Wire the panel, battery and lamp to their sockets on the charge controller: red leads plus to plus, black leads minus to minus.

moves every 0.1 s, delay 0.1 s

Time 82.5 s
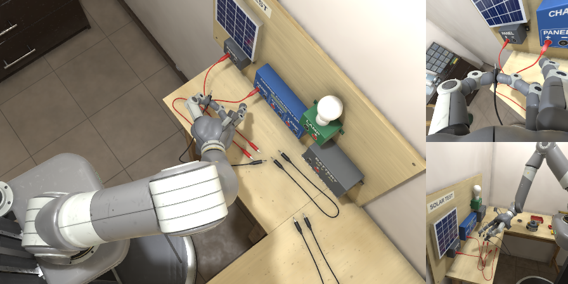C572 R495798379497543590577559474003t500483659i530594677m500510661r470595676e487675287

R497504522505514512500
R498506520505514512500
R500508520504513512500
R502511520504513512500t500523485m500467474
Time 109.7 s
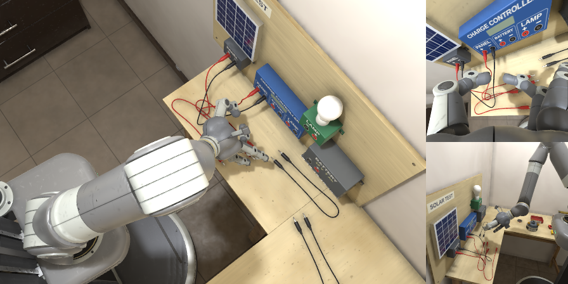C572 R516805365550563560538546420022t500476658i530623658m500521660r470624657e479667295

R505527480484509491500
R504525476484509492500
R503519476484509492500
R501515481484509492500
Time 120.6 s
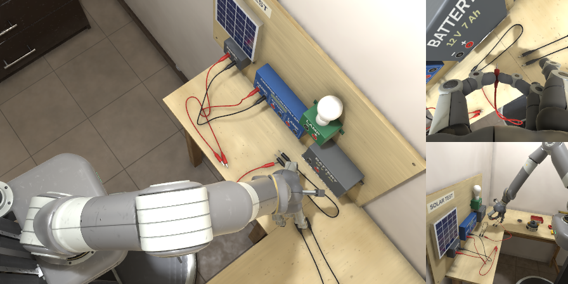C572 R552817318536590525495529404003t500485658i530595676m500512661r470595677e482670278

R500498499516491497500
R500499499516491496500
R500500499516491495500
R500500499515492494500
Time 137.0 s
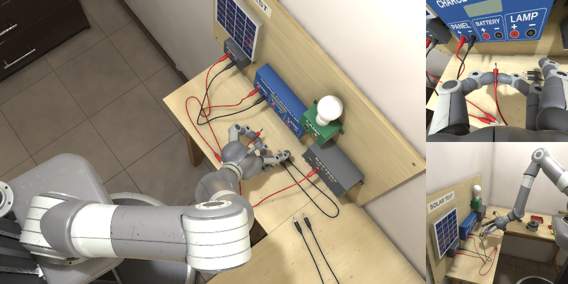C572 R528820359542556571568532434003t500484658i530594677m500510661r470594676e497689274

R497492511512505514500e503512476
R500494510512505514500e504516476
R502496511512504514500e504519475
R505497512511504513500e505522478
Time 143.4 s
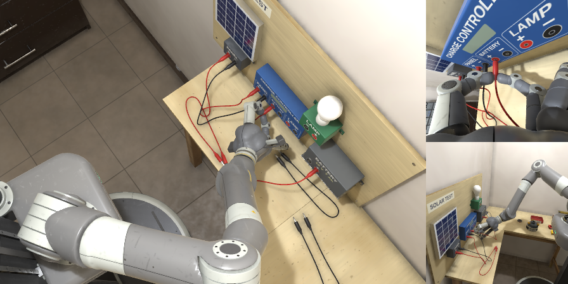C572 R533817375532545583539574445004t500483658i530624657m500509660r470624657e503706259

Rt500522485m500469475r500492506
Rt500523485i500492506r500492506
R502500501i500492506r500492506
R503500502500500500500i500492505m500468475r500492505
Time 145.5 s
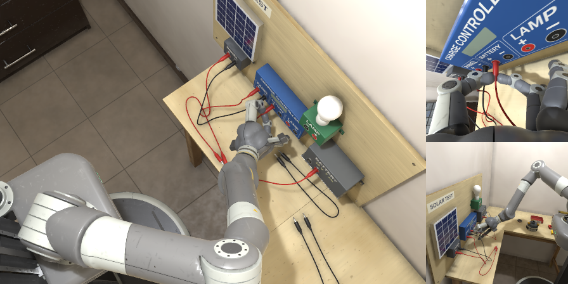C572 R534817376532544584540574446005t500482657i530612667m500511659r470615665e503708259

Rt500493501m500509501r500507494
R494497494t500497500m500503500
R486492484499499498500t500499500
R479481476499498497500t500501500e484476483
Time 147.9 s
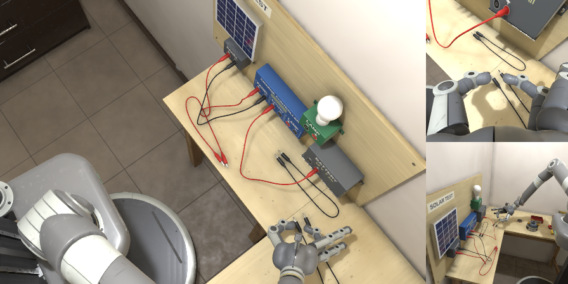C572 R557828295525561576597489477022t500477658i530625657m500522660r470625657e486701230

R505529502497497496500
R502517503
hold
hold
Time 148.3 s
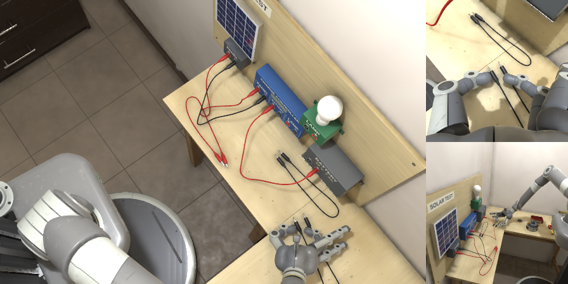C572 R559839295524562575597484482022t500477658i530625657m500522660r470625657e490713230

R500499500
hold
R501501501
R502503501
R502505501500501501500
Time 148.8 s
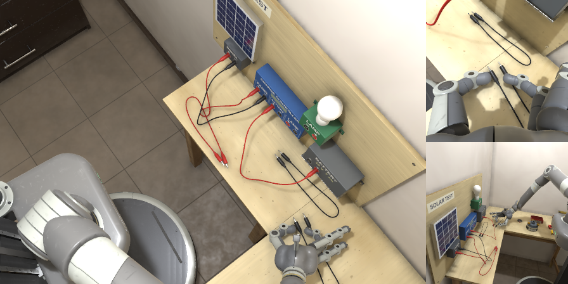C572 R559839295525562574597484482022t500477658i530625657m500522660r470625657e490713230

R502505501
R501505502
R501505502
R501505501
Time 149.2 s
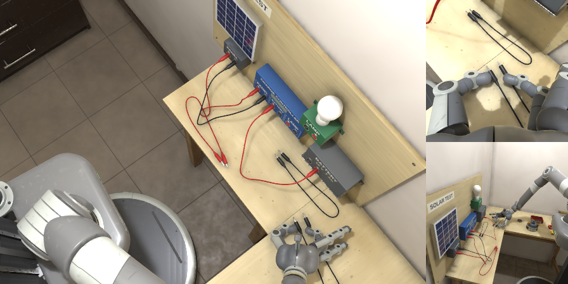C572 R560842295525562574597484481022t500477658i530625657m500522660r470625657e491715230

R501505501
R501505502
R501505502
R501504501
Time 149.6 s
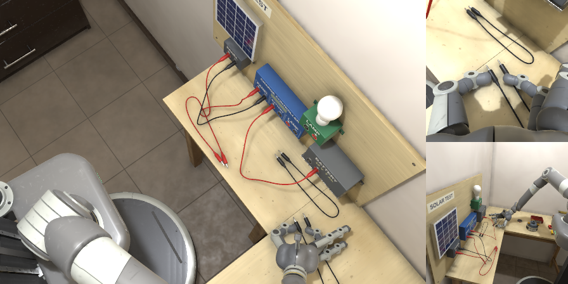C572 R560844296525562574597484481022t500477658i530625657m500522660r470625657e492717230

R501503501
hold
hold
hold
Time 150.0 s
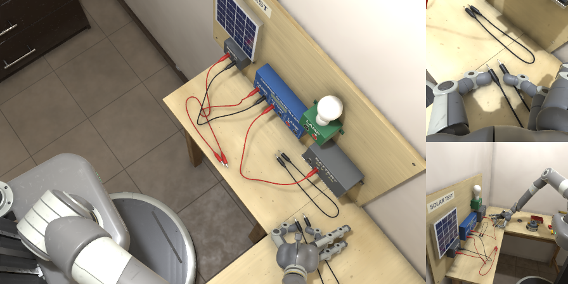C572 R561845296524562574597485481022t500477658i530625657m500522660r470625657e493718231

hold
R500501500
hold
hold
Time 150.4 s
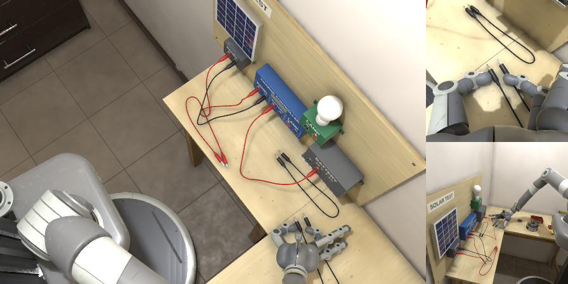C572 R561845296524563574597485481022t500477658i530625657m500522660r470625657e493718231

R501503501500494499500t500504500m500496500
R501505502500487499500
R502505501500484500500t500504500m500496500
R502505500500484499500t500504500m500496500
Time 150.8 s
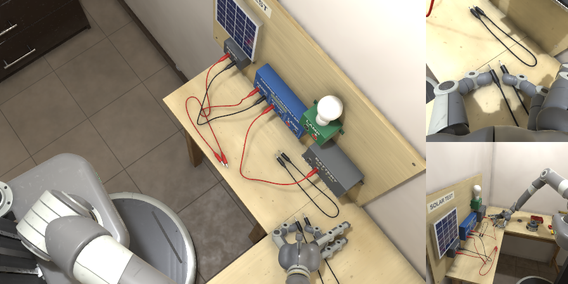C572 R561845297518562576598485490018t500478658i530625657m500519660r470625657e495720234

R501504499500484499500m500496500
R501504498499485499500t500503500m500496500
R501504499499491499500t500504500m500496500
R500504499m500496500
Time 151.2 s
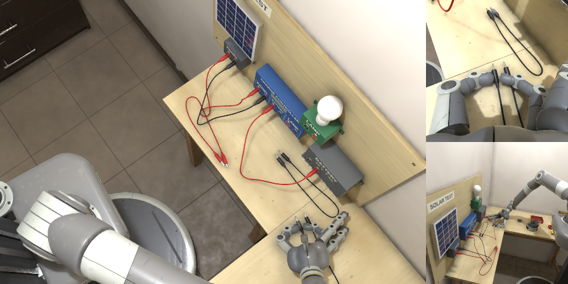C572 R561845297499562578598486513009t500482658i530625657m500514659r470625657e500724241

R500504498500499498500t500504500m500496500
R501503499t500504500m500496500
R501500499500499499500t500503498m500495497r500499501
R501496499t500510493i500496503m500483488r500494505
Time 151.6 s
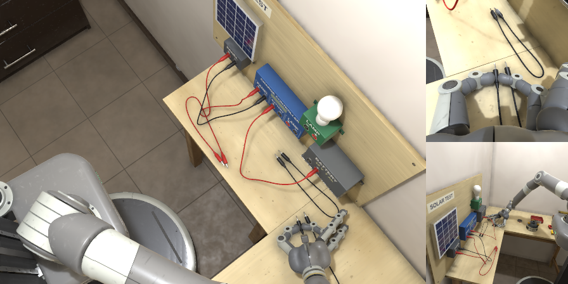C572 R560845297498563578598485515004t500484658i530625657m500511660r470625657e501725241

R500492500t500517488i500493506m500472479r500493506
R499489500t500516489i500493506m500476483r500492506
R500489500t500513492i500492506m500481488r500492506
R501491500t500509493i500492506m500486492r500492506
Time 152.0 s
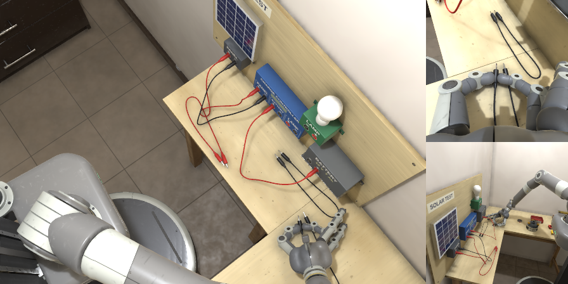C572 R560842297497563578598485516003t500484659i530619662m500511659r470618663e500722241

R500495500i500492506m500487492r500492505
Ri500492505r500492505
Ri500492505r500492505
Rr500492505
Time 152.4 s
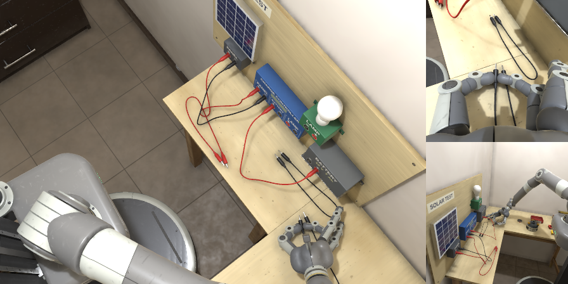C572 R561840297497563578598484516004t500484658i530609669m500511659r470608669e500720241

R499498499i500494503r500492504
R497487497501501501500
R494474495501502502500i500496502r500495502
R491461494501504503500i500495502r500496502
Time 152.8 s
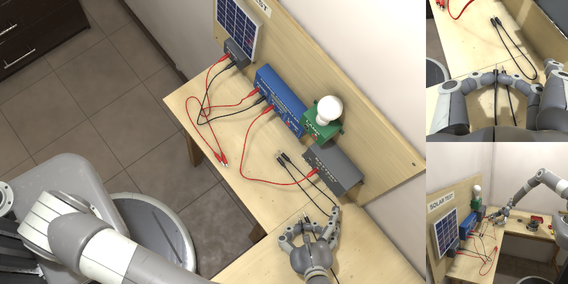C572 R560838296497562578598485515004t500484658i530601674m500511659r470598675e499718241

R489454496502505505500
R488455503503508508500t500510493i500496502m500485491
R486461512504511511500t500513492m500482489
R485470520505512513500t500515490m500479486
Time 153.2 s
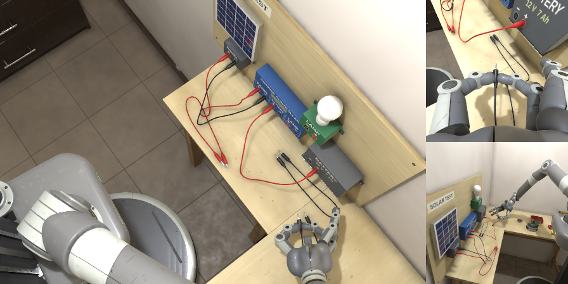C572 R556819295500560580600492506004t500484658i530596676m500511659r470595676e492702240

R484478524505513513500t500516488m500476483
R483483527505513513500t500518487m500474481
R481485530504513512500t500520485m500471478
R479486534504512512500
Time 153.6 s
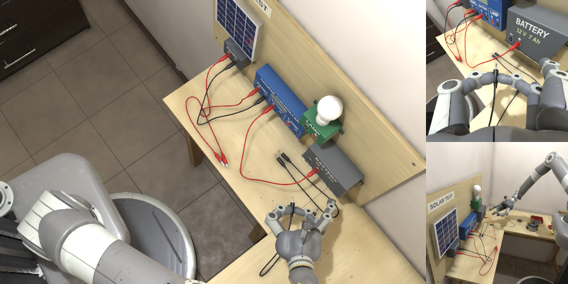C572 R549808306506555583598512486004t500484658i530595676m500511659r470594677e487690243

R477486538504512513500t500522484m500469478
R476487541503512513500
R476488542503512513500
R478491540504513513500
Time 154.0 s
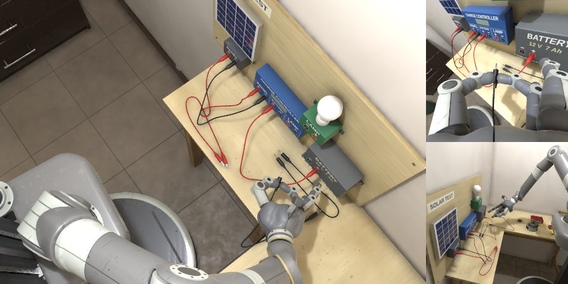C572 R541803320511552585591529470003t500484659i530595676m500510660r470594677e483681249

R480495537505513513500
R483498534505512512500t500523484m500468475
R486501532505512512500
R489504530505513512500
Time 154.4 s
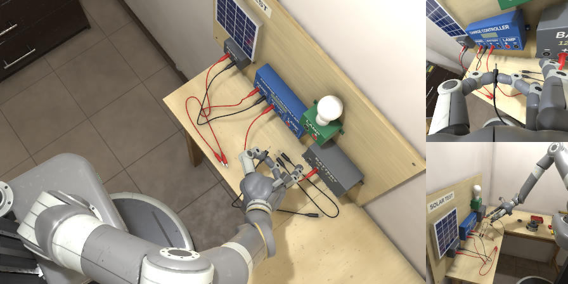C572 R531799339518549585574550455003t500484659i530595676m500510660r470594677e482677254

R492508529506514511500
R496516531506513511500
R502524531505512511500
R512528529504510509500t500521485i500499500m500470478
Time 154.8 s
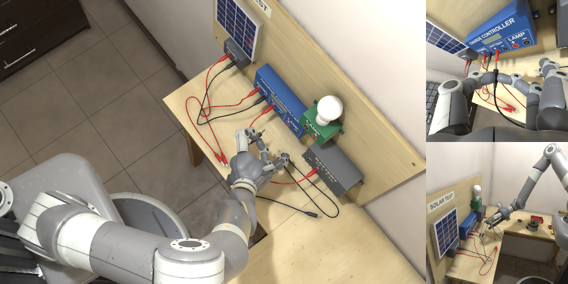C572 R527804353527546585553566447003t500484659i530595676m500510660r470594677e488682258

R520527525502508506500t500523483m500468475
R520518519501505503500
R516509512500503501500
R510503506
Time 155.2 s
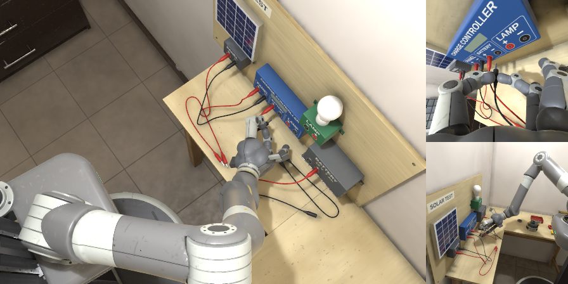C572 R534814364532545584540574445003t500484659i530594677m500510660r470594677e499694265

Rt500522485m500469477
R501500500500500500500t500519487i500497501m500473481r500496501
Rt500516490i500493503m500478486r500494502
Rt500512492i500495502m500483490
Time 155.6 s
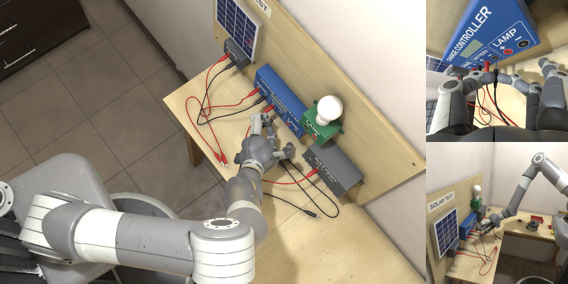C572 R537815366532545583539574445003t500484660i530593677m500510661r470593677e500695267

Ri500499500r500500501
R500499500i500503499m500483489r500503499
Ri500504498r500503499
R502499501501500500500
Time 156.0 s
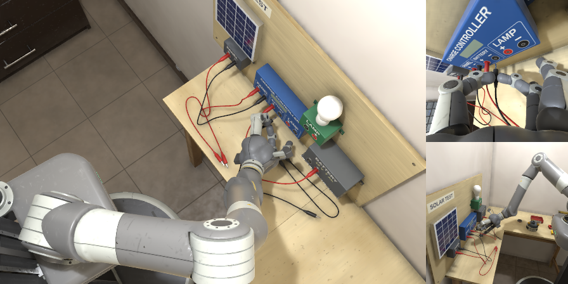C572 R537815366532545583539574445003t500484660i530590678m500510661r470591678e500695267

R503499503502499500500i500503499r500502499
R504499504
R505499504
R504500503
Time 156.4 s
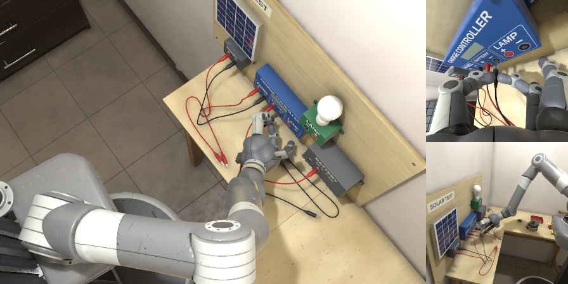C572 R538815367532544584540575446003t500484660i530594676m500510661r470593677e500696267

R503500502e501502498
R503500502
hold
hold
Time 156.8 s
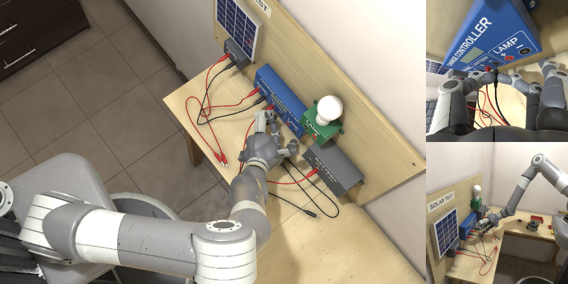C572 R540815368532544584540574446003t500484660i530594677m500510661r470594677e501697267

hold
R503499503
R506500505
R508500506t500513492m500481488r500501500
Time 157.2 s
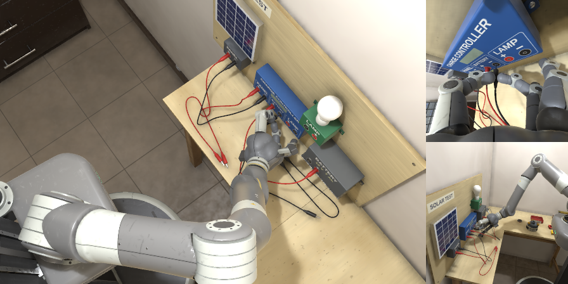C572 R540815368532544584540574446003t500484660i530594677m500510661r470594677e501697267

R507500506t500515490m500478485
R507499505t500517489m500475483
R506500505t500519487m500472480
R506500504t500521485m500470477
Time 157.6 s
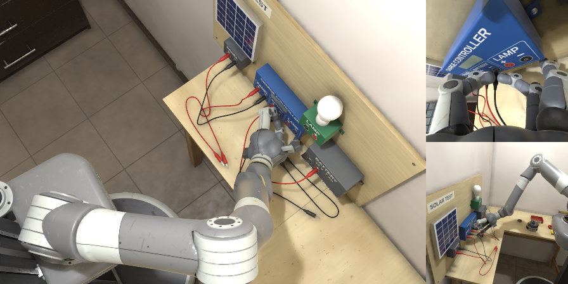C572 R543815370532544584540575446003t500484660i530594677m500510661r470595677e501698268

R505500504t500523484m500467474
hold
hold
Rt500523483
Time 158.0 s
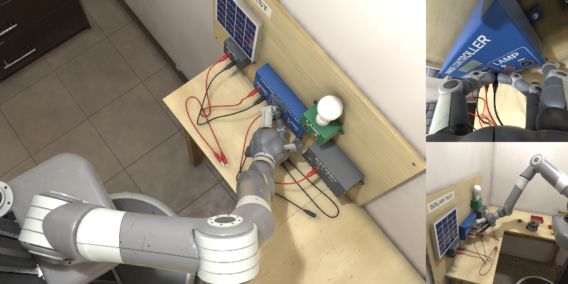C572 R544815371532544584540575446003t500484660i530594677m500510661r470595677e502698269

Rt500518488m500474482
R501501500t500506497m500490495
R500501499t500499500m500501500
R497501497t500498500m500502500
R494502496t500496500m500504500
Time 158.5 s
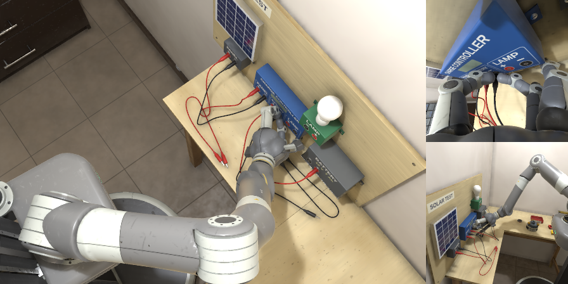C572 R544815371532544584540575446003t500484660i530594677m500510661r470595677e502698269

R491502494499500500500t500495500m500505500
R489501493t500495499i500515492m500506500r500515492
R490502495t500497498i500519489r500517491
R493503499t500500499i500523486r500516490
